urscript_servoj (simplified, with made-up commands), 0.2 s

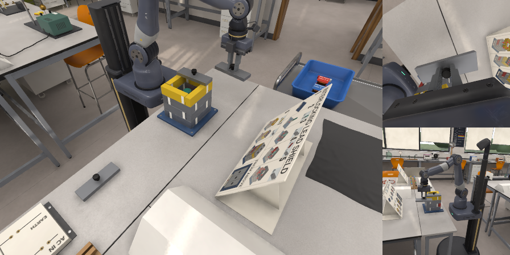R joints -15 23 83 0 74 -69, 478 111 206, 0 0 -100, 99 -12 0, 21. Torso joints 559. Base. Camera 820 -595 644, -44 54 -72, 79 61 -3
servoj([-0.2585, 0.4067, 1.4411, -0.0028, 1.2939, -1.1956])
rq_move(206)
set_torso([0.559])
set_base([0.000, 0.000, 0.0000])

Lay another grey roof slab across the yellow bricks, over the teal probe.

servoj([-0.1980, 0.2786, 1.5193, -0.0034, 1.3446, -1.2823])
rq_move(254)
